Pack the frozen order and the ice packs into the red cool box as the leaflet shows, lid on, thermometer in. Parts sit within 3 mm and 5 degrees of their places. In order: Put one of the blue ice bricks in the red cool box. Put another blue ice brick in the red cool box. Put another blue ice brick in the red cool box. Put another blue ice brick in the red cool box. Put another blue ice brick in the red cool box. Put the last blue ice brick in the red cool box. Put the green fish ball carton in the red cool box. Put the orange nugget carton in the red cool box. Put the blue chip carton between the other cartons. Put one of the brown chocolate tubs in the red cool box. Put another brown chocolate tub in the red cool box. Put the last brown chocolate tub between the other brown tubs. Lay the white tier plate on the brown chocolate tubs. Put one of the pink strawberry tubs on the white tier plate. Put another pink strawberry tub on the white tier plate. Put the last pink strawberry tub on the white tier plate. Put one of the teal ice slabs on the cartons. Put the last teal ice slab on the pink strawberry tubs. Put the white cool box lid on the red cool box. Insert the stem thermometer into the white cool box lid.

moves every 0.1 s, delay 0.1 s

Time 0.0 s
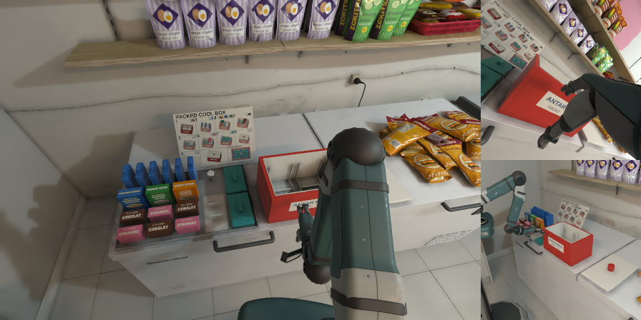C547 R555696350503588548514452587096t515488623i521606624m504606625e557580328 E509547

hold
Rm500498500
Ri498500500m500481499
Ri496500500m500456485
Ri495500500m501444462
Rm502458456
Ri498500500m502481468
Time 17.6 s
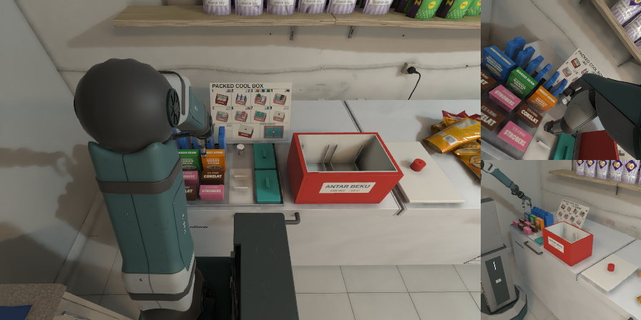C548 R469647399501600500501500600038t515510625i516583626m506544574e471537303 E410548

R508509548501500499500
R508508548501500499500
R508508549501500499500
R507508549
R507509549501499499500
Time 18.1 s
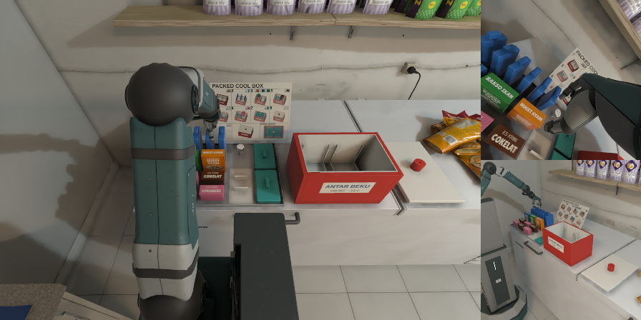C548 R473652425503600499500501600038t515510625i516583626m506544574e472549324 E410548

R508511548
R508514546501500499500
R506520538
R504525529
R503523517
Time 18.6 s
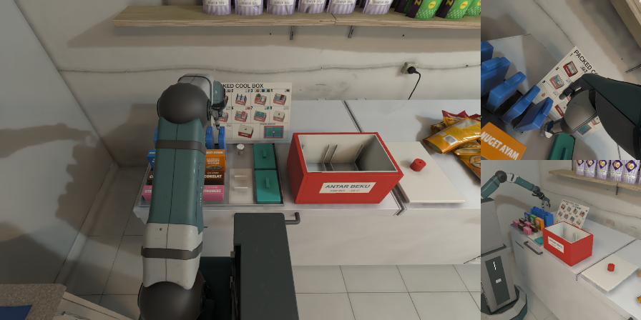C548 R477659449504600499500501600038t515510625i516583626m506544574e474567341 E410548

R502517507
R501509502
hold
hold
hold
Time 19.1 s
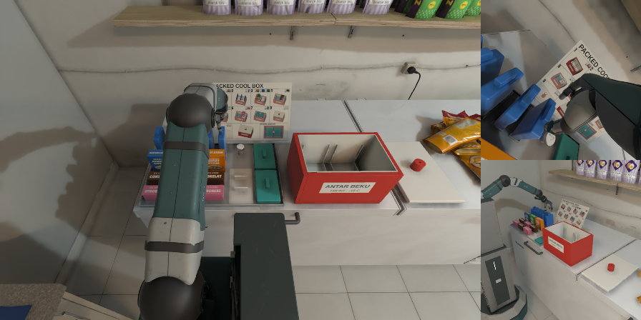C548 R478667454505600500500500600038t515510625i516583626m506544574e475575346 E410548

hold
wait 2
R500504500
R501509499
R501513499
R501515500
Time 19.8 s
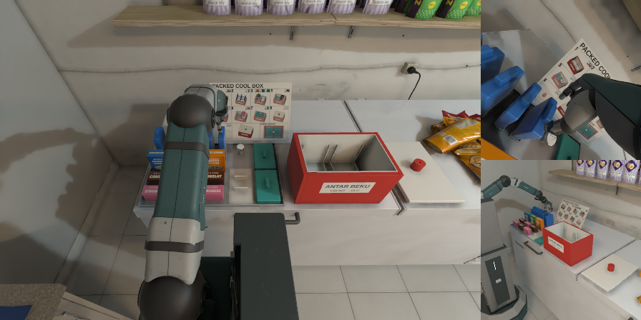C548 R478669454505600500500500600038t515510625i516583626m506544574e475575347 E410548

R500514500
R500511500
R500506500
R500502500
hold
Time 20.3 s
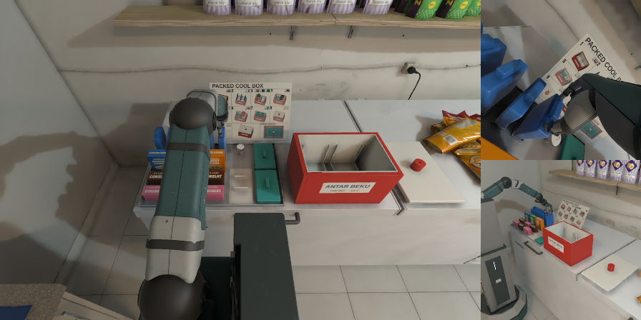C548 R478675454505600500500500600038t515510625i516583626m506544574e475579348 E410548

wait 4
R500501500t500513500i500489500
hold
R500501500t500512500i500488500
Rt500500499i500497499
Rt500507498i500492498m500500499
Rt501516496i501485496m500500497
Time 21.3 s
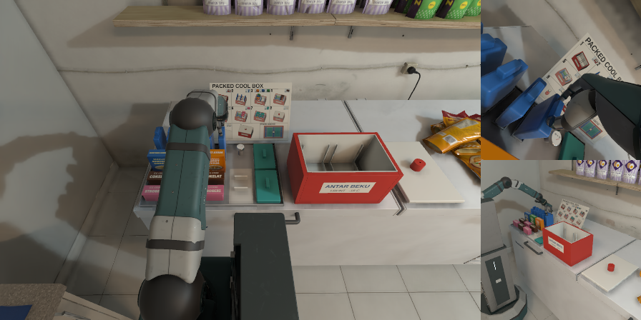C548 R478675454505600500500500600024t515520625i516572626m506544574e475579349 E410548

Rt502522494i503480494
Ri503481495m500500497
Rt502523494i503478494m500500497
R500499500m500500497
R500493500m500500497
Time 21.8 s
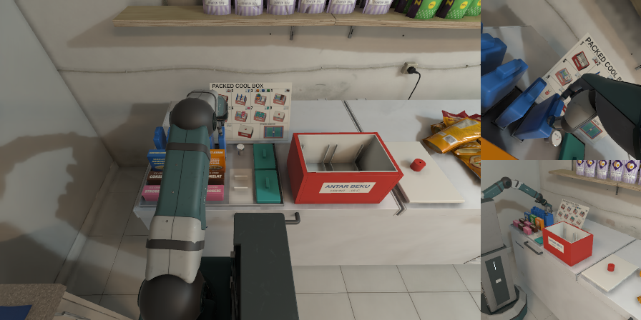C548 R478675454505600500500500600021t515521624i516570625m506544570e475579348 E410548

R500485500m500500497
R500474500
R500464499m500500497
R500455500
R500450500
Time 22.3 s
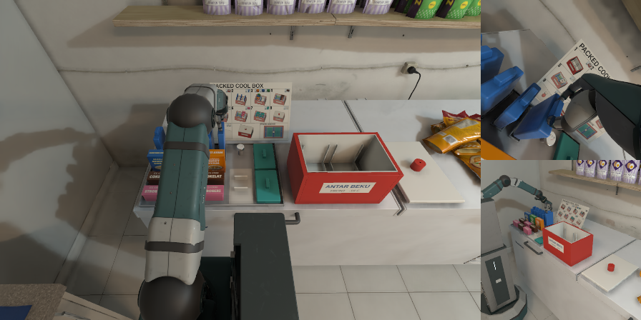C548 R478666454505600500500500600021t515521624i516570625m506544566e475574346 E410548

R500448499m500501498
R499449498
R499450496
R499454491
R499462480
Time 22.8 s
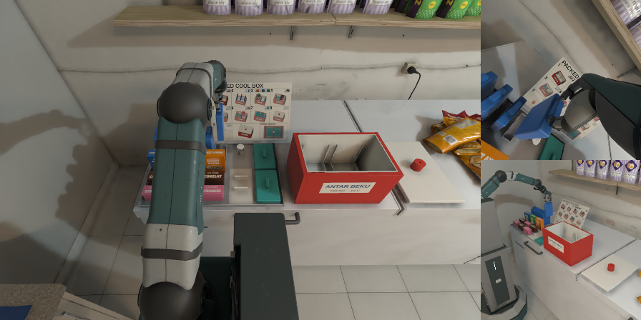C548 R478639453505600500500500600021t515521624i516570625m506545563e474564339 E410548

R498470469
R497477459
R496482454
R496485454
R497487459
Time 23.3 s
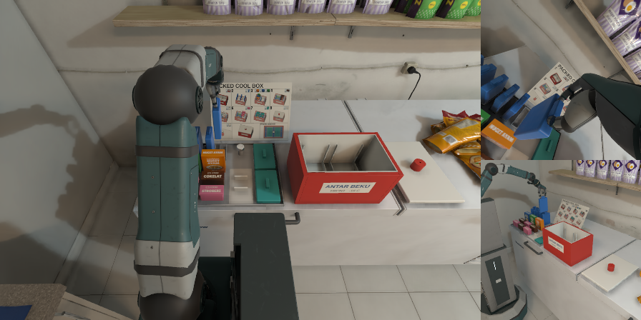C548 R477625436505600501500499600021t515521624i516570625m506545563e473548322 E410548

R498490469
R498493479
R499496490
hold
hold
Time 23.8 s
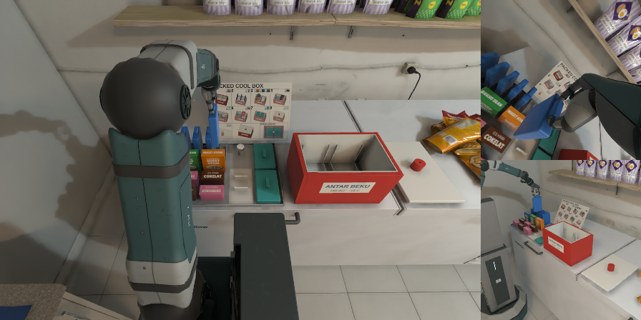C548 R476620421504600501500499600021t515521624i516570625m506545563e472540309 E410548

hold
hold
B497500500
B490500500
B483500500
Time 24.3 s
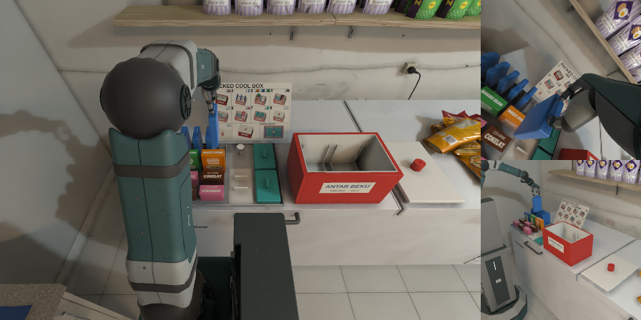C548 R476620421505600500500500600021t515521624i516570625m506545563e473540309 E410548

B476500499
B470500499
B464500499
B458500499
B452500499
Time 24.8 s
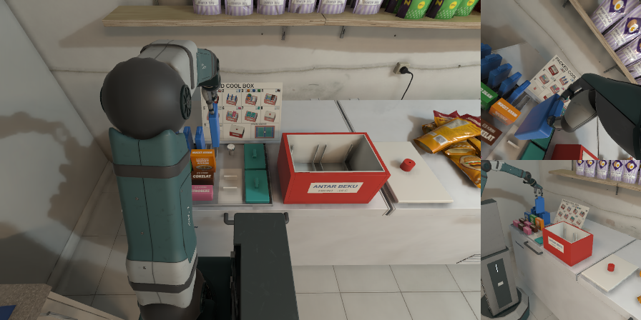C548 R476620421505600500500500600021t515521624i516570625m506545563e473540309 E410548

B447500499
B442500499
B438500500
Rt503523494 B435500500
B432500499
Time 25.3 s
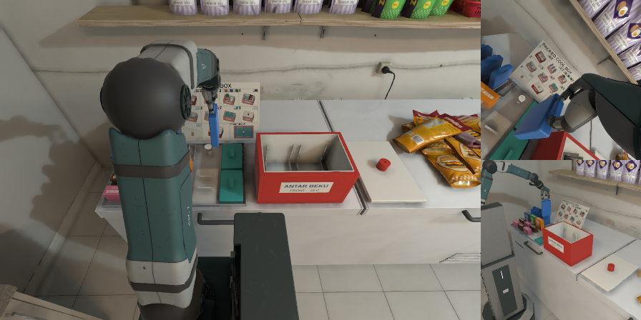C548 R476620421504600500500500600021t515521624i516570625m506545563e472540309 E410548

B429500499
B427500499
B427500499
B427500499
B427500499
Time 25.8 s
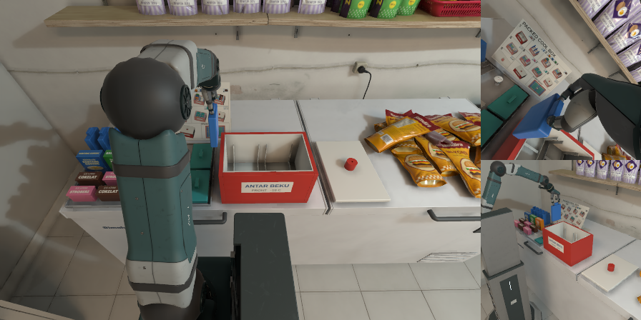C548 R476620421504600500500500600021t516521624i516570625m506545563e472540309 E410548

B428500499
B429500499
B432500499
B435500499
B439500499
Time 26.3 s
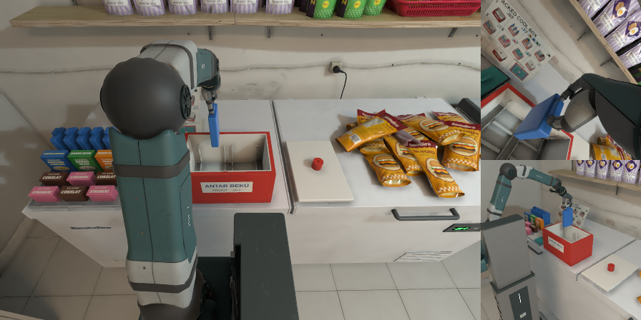C548 R475620421504600500500500600021t516521624i516570625m506545563e472540309 E410548

B443500499
B448500499
B453500499
B458500500
B464500500
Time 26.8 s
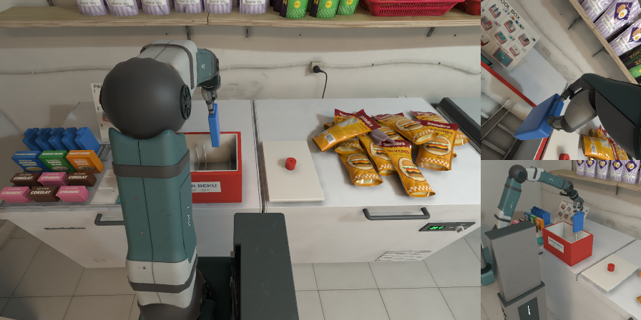C548 R475620421504600500500500600021t516521624i516570625m506545563e472540309 E410548

B471500500
B478500500
B485500500
B492500500
hold
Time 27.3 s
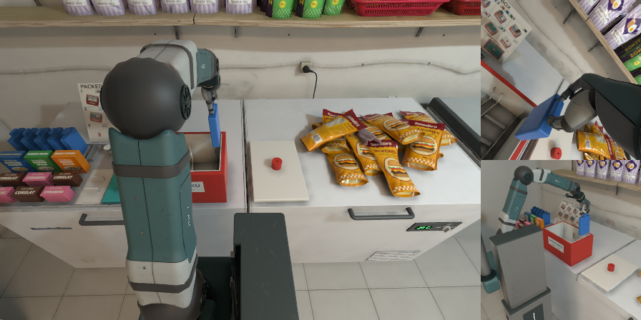C548 R475620421504600500500500600021t516521624i516570625m506545563e472540309 E410548

hold
hold
hold
hold
hold
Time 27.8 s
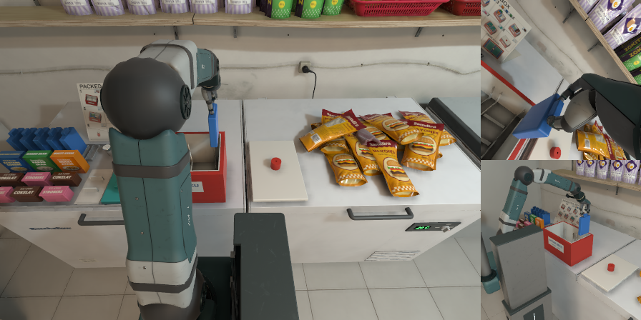C548 R476620421504600500500500600021t516521624i516570625m506545563e472540309 E410548

R495501501
R491505502500499501500
R491509502
R494511502
R498512500501500500500
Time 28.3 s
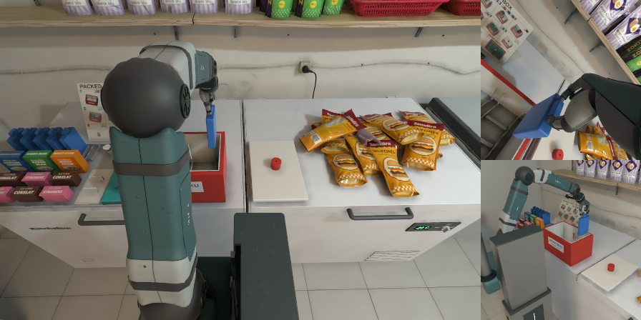C548 R473623422504600500499500600021t516521624i516570625m506545563e472541310 E410548

R500513500
R502512500
R503511500
R504509499
R504508499
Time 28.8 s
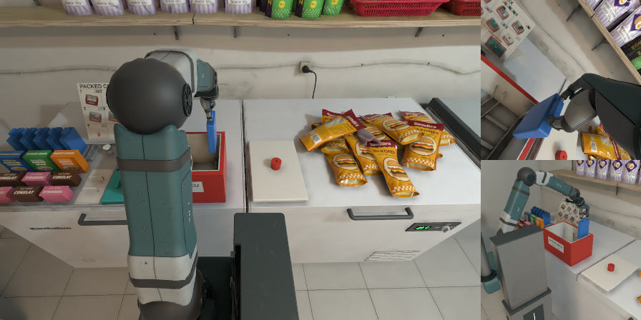C548 R473630422504600501499499600021t516521624i516570625m506545563e472542312 E410548

R504508499500500499500
R504509500
R503510500
R502511500
R501511499
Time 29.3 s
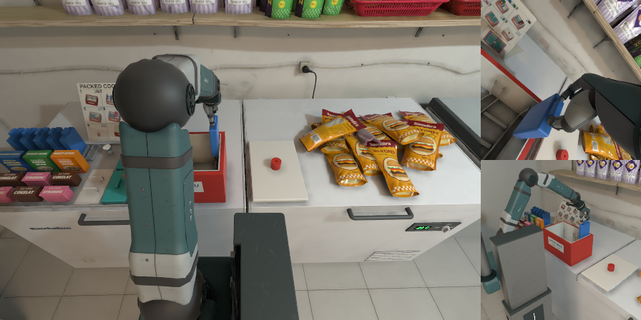C548 R475636422505600501499499600021t516521624i516570625m506545563e472543315 E410548

R501511499
R500511499
R500510500
R500505500
hold
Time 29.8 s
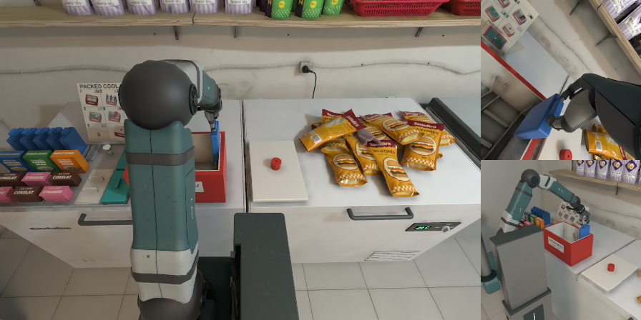C548 R475642422505600501499499600021t516521624i516570625m506545563e473545317 E410548

hold
hold
hold
R500508500
R499519500
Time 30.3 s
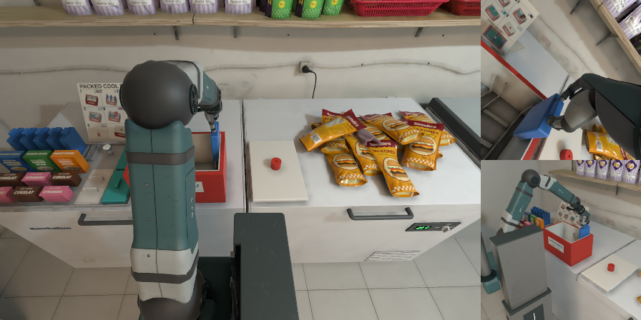C548 R475643422505600501499499600021t516521624i516570625m506545563e473545318 E410548

R499532500
R500539500
R500540499
R500535499
R500526499
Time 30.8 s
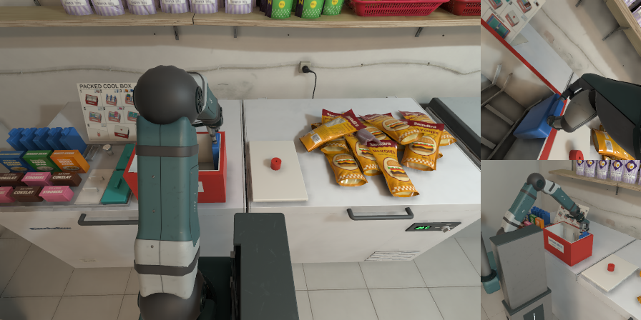C548 R475660422505600500499500600021t516521624i516570625m506545563e473551326 E410548

R500518499
R500512500
R500510500
hold
R500501499
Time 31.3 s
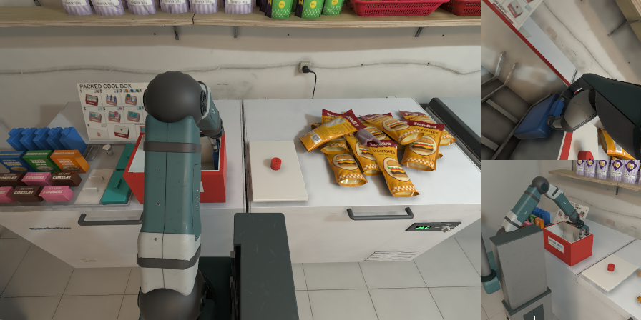C548 R475671423505600501499499600021t516521624i516570625m506545563e473556331 E410548

hold
hold
R500499500
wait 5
Rt501523494i502478493
hold
R500500500t500516497i501484496
Rt501505499i501495499
Rt501499500i501501500
Rt501497500i501504500
Rt500495500i500505500m500500501
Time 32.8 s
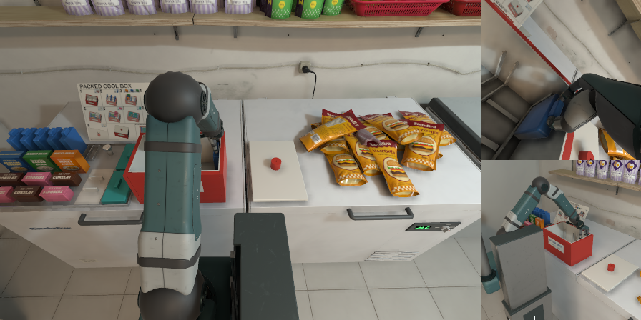C548 R475671423505600501499499600024t516519624i516572625m506545563e473556332 E410548

Rt500491500i500511500m500499505
Rt499493500i499508500m500499504
Rt499496500m500499509
Rm500500507
Rm500501507
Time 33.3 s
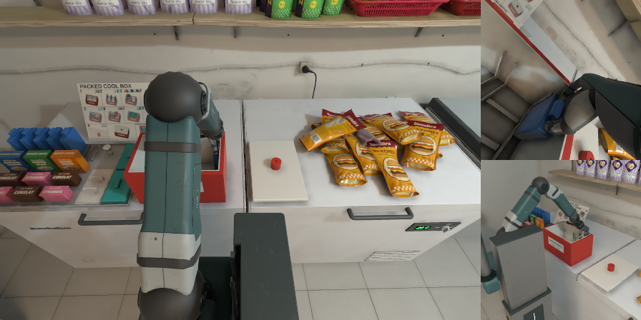C548 R475671423505600501499499600036t515511624i515580625m506543570e473556332 E410548

R500499500i500502500m500501506
R500494500t500501500i500503500m500501506
R500488500
R500480500m500500499
R500474501i499502500m500499496
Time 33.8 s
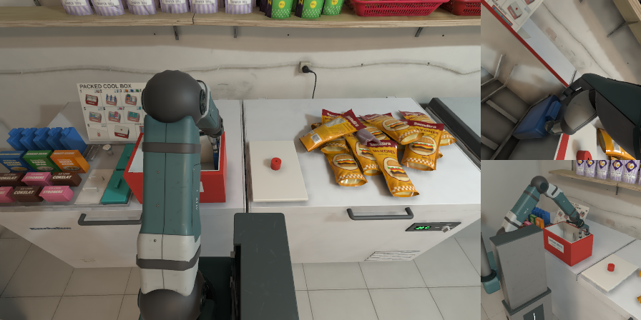C548 R475667422505600501499499600037t515512624i515582625m506544579e473554330 E410548

R500473504i500499500
R501476510
R502485521
R503492532
R504496541
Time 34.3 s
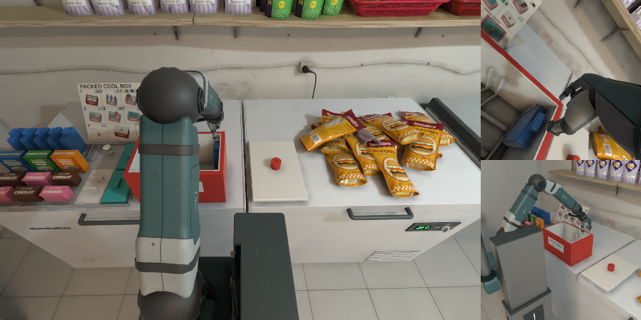C548 R476656429505600501499499600036t515512624i515582625m506543575e473552327 E410548

R504496545500501500500
R504497544
R504498539
R503498529
R501498518
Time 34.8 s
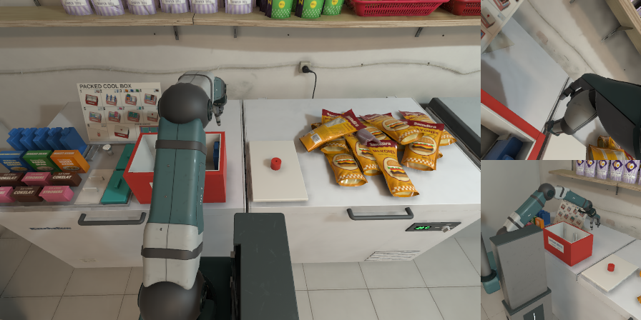C548 R478654451505600500500500600036t515512624i515582625m506543575e474565340 E410548

R500499508
R500500502500501500500
hold
hold
hold
B504500500
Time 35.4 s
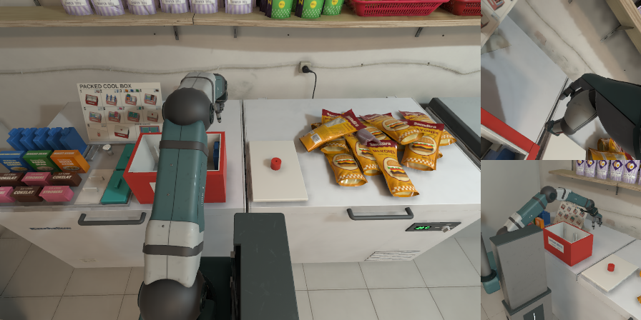C548 R478654454504600500501500600036t515512624i515582625m506543575e475570343 E410548

B510500500
B516500500
B522500501
R500500500500500500500 B529500501
B535500501
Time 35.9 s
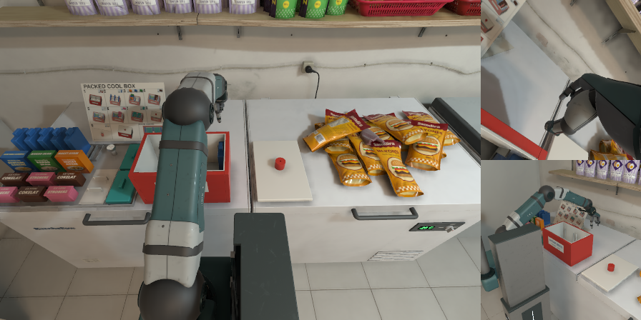C548 R478654454504600500501500600036t515512624i515582625m506543575e474570343 E410548

B540500501
B546500501
B551500501
B555500501
B559500501
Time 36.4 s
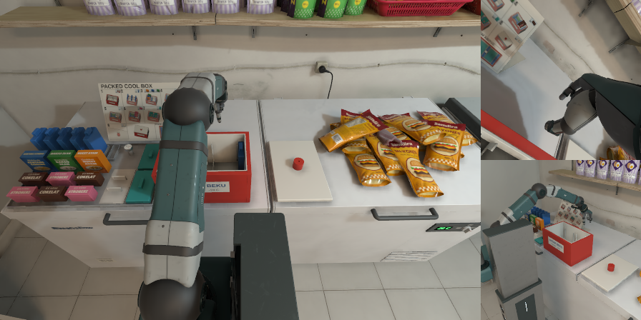C548 R478654454504600500501500600036t515512624i515582625m506543575e474570343 E410548

B563500501
B567500501
B569500501
B571500501
B573500501
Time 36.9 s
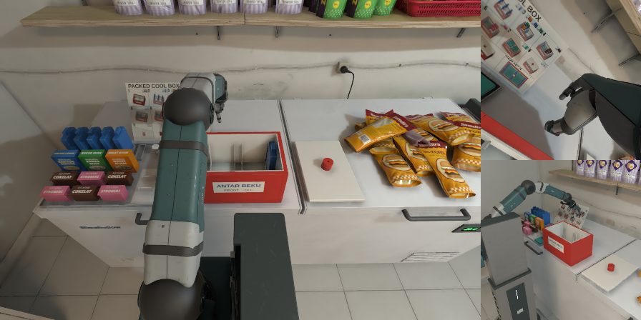C548 R478654454504600500501500600036t515512624i515582625m506543575e475570343 E410548

B574500501
B574500501
B573500501
B573500502
B572500502
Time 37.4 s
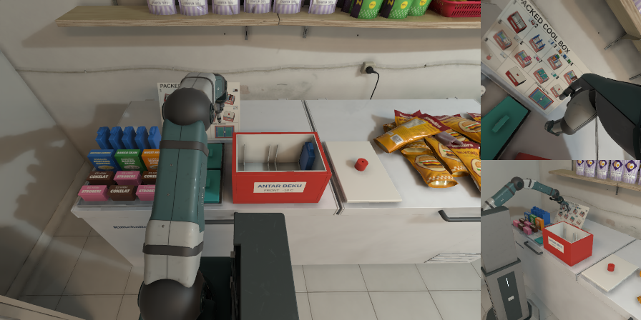C548 R478654454504600500501500600036t515512624i515582625m506543575e475570343 E410548

B570500501
B567500501
B564500501
B561500501
B557500501
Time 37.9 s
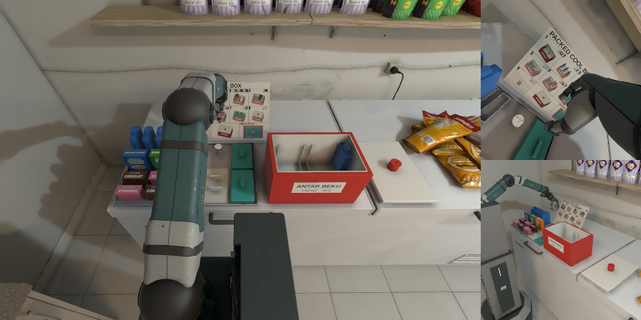C548 R478654454504600500501500600036t515512624i515582625m506543575e475570343 E410548

B552500501
B547500501
B542500501
B537500501
B531500500
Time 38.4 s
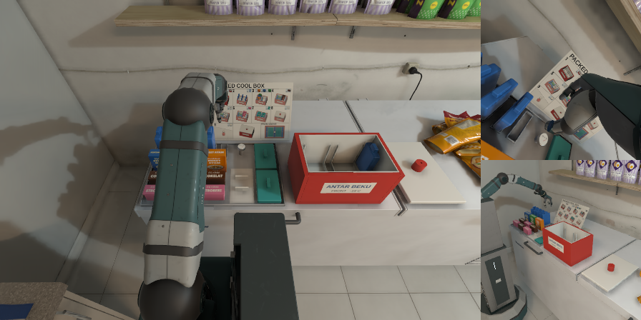C548 R479654454504600500501500600036t515512624i515582625m506543575e475570343 E410548

B524500500
B518500500
B512500500
hold
hold
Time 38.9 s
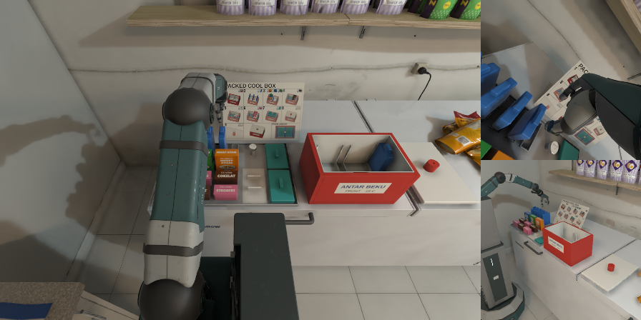C548 R479654454504600500501500600036t515512624i515582625m506543575e475570343 E410548

hold
hold
hold
hold
hold
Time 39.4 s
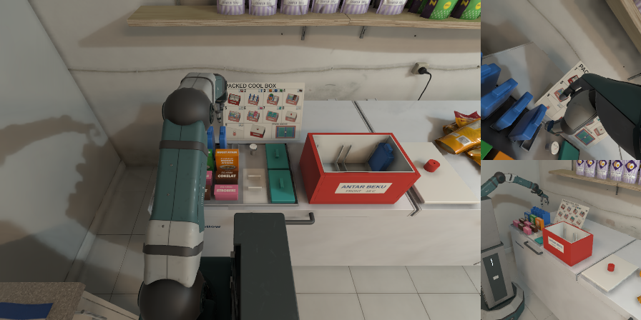C548 R478654454504600500501500600036t515512624i515582625m506543575e475570343 E410548

R501510500t500498500i500502500
R501521499
R502530499
R502533500
R501530499
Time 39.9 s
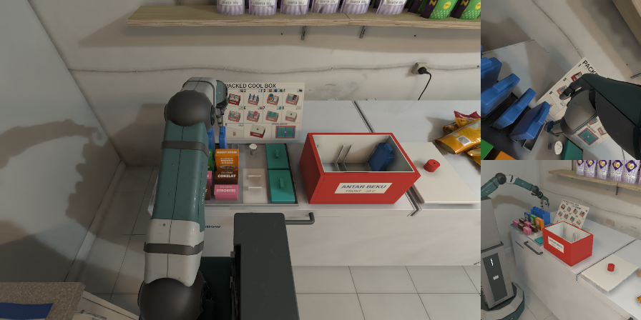C548 R479662454504600500501500600038t515511624i515584625m506543575e475573345 E410548

R500525499
R500520500
R500516500
R500509500
hold
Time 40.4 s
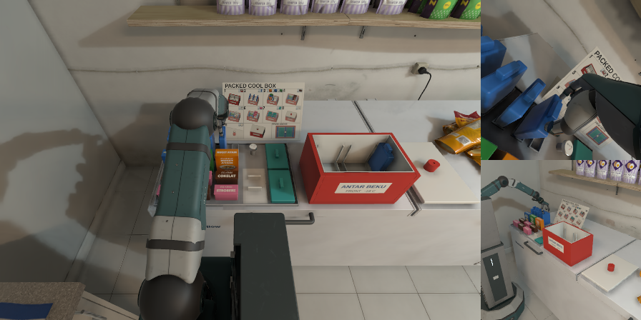C548 R479674454504600500501500600038t515510624i515584625m506543575e475579348 E410548

hold
hold
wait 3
Rt500513500i500488500
hold
Ri500488500
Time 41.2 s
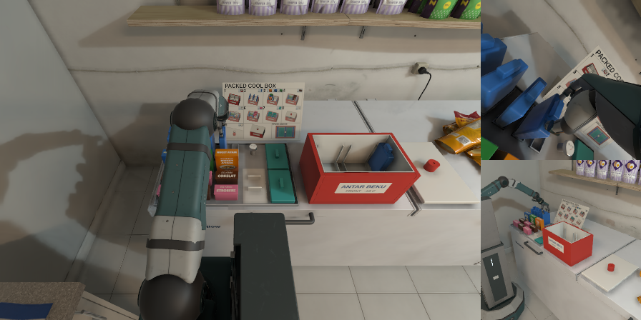C548 R479675454504600500501500600031t515516624i515579625m506543575e475579349 E410548

Rt500505500i500490500
Rt501505499i501494499m500500499
Rt501514497i502486497m500500497
Rt502522494i503480494
Rm500500497
R500497500t502524494i503477494m500500497
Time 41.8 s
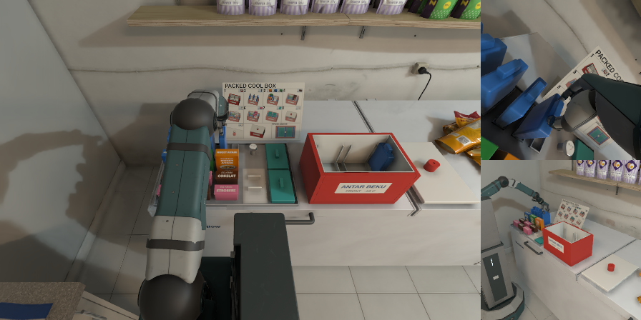C548 R479675454504600500501500600021t515521624i515571625m506543572e475579349 E410548

R500490500m500500497
R500478500m500500497
R501467500i502477493m500500497
R501457500
R500451500m500500497
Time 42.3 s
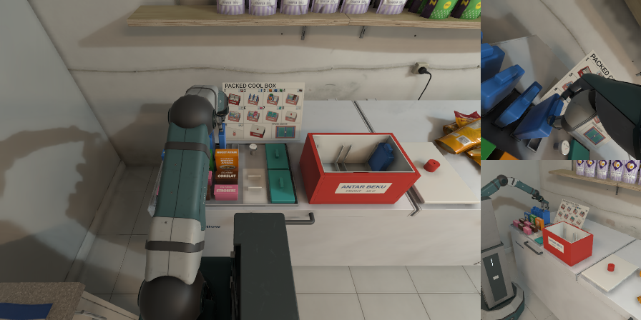C548 R479667454504600500501500600020t515522624i516571626m506543568e475575346 E410548

R500447500
R500446500
R500448497m500501498
R499453492
R498462482
